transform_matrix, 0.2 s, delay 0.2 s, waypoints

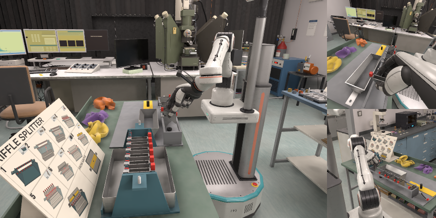R 466 455 139, 48 -4 -88, 3 -100 6, 13, tips 21 48 176, 34 82 178, 8 82 178, -14 60 79, -31 59 72. Base. Camera 546 1415 509, -5 -94 -35, -100 5 1
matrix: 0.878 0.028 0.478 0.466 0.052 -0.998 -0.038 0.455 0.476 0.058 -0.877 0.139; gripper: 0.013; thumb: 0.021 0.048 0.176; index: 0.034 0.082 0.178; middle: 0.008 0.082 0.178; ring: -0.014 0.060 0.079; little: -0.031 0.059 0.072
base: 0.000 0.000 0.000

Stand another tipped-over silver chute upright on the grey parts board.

matrix: 0.880 0.027 0.474 0.463 0.056 -0.997 -0.047 0.455 0.471 0.068 -0.879 0.098; gripper: 0.000; thumb: 0.022 0.059 0.173; index: 0.033 0.076 0.176; middle: 0.009 0.077 0.175; little: -0.030 0.059 0.072
